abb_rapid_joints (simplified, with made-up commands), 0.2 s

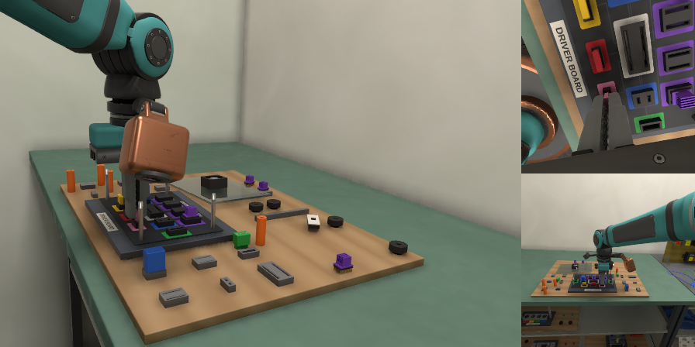R joints -47 -9 120 0 69 119, 384 351 56, 0 0 -100, 95 31 0, 4. Camera 411 -262 256, 24 94 -23, 97 -23 5
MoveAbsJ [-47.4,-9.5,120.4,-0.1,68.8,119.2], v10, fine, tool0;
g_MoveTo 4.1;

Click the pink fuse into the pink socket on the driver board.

MoveAbsJ [-47.4,-8.9,121.8,-0.1,66.9,119.1], v40, fine, tool0;
g_MoveTo 0.1;
